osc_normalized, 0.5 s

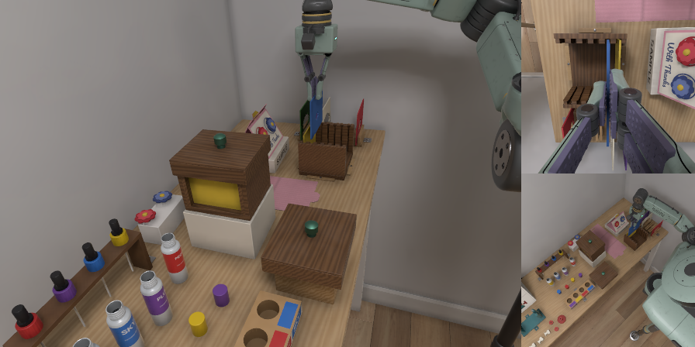R 619 -251 204, 0 6 -100, 100 -1 0, 2. Base. Camera 426 545 497, 35 -77 -53, -93 -36 -9

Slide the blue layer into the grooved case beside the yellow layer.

[-0.001, 0.000, -0.069, 0.000, 0.000, 0.000, 1.00, 0.000, 0.000, 0.000]
